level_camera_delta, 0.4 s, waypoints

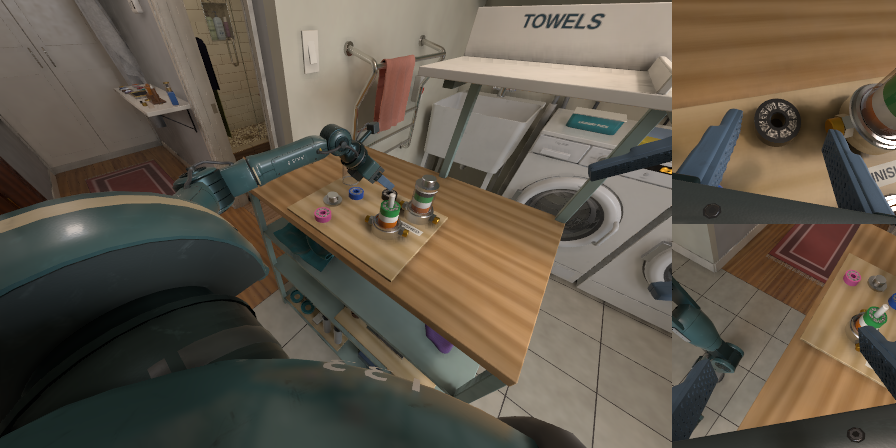R 267 133 148, -72 62 31, 11 -34 94, 110. L 139 352 579, 68 68 28, 38 0 -92, 63. Base. Camera 438, 0 68 74, 100 0 0

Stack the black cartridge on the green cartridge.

R500500500 L532558515500500500500
